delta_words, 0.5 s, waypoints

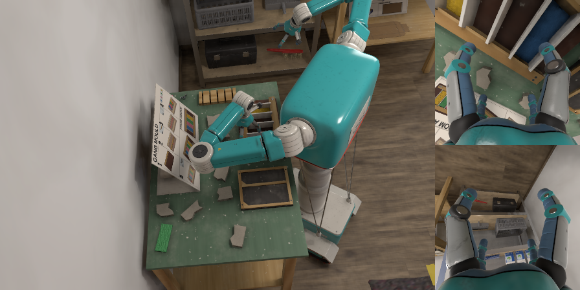R 204 1366 1581, -28 89 37, -80 -42 42, 123, tips 0 -68 124, 68 0 124, 0 68 123, -68 0 124. L -33 1414 1049, -4 99 11, 98 6 -17, 126, tips 0 70 123, 70 0 123, 0 -70 123, -70 0 123. Base. Camera 1509, -9 82 56, 99 11 0

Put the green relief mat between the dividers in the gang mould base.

R right 0 close 1i500500500m500500500r501500501 L left 118 up 1 near 163 tipnear 1 ccw 33 tipleft 1t500499500i500500500m500500500r500500500 B500500500
